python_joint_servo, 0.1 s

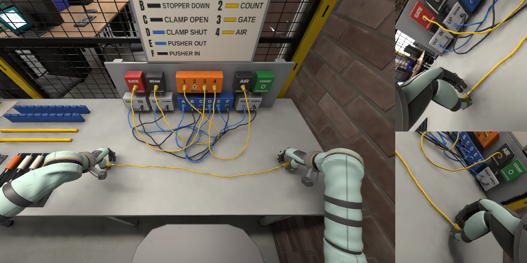R joints 1 18 19 124 68 -106 12, 390 -343 19, 1 -5 -100, 95 32 0, 22, tips 13 22 104, 20 57 106, 5 57 106. L joints 1 68 -17 127 51 -74 68, 393 346 18, 0 6 -100, -100 0 0, 22, tips 13 -22 104, 20 -57 105, 5 -56 105. Torso joints 252. Base. Head 0 45. Camera 132 1 552, 62 0 -78, 0 -100 0
right.servo_j([0.024, 0.314, 0.338, 2.169, 1.192, -1.859, 0.208])
right.gripper.move(0.022)
right.move_thumb(0.013, 0.022, 0.104)
right.move_index(0.020, 0.057, 0.106)
right.move_middle(0.005, 0.057, 0.106)
left.servo_j([0.025, 1.185, -0.290, 2.225, 0.883, -1.283, 1.194])
left.gripper.move(0.022)
left.move_thumb(0.013, -0.022, 0.104)
left.move_index(0.020, -0.057, 0.105)
left.move_middle(0.005, -0.056, 0.105)
torso.move(0.252)
base.move(0.000, 0.000, 0.000)
head.move(-0.001, 0.785)

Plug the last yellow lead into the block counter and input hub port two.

right.servo_j([0.016, 0.303, 0.333, 2.156, 1.169, -1.829, 0.180])
right.move_thumb(0.013, 0.022, 0.105)
right.move_index(0.021, 0.057, 0.106)
left.servo_j([0.022, 1.171, -0.300, 2.213, 0.862, -1.270, 1.186])
left.move_thumb(0.012, -0.022, 0.104)
left.move_middle(0.005, -0.057, 0.105)
